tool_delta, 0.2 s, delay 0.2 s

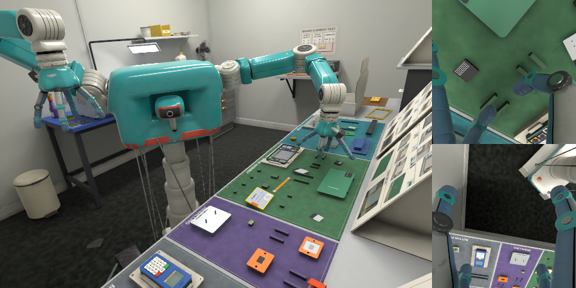R -380 159 608, 1 100 -1, 94 0 34, 126, tips 0 -73 123, 72 0 123, 0 72 123, -72 0 123. L 360 407 819, -3 100 0, -66 -2 -75, 29, tips 0 21 111, 93 0 111, 0 -21 111, -96 0 108. Base. Camera 447, -3 39 92, 100 7 0

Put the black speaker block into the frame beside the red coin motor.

R500500500m500500500 L543475511502503503501t500499500i502500498m500500500r501500501 B500500500
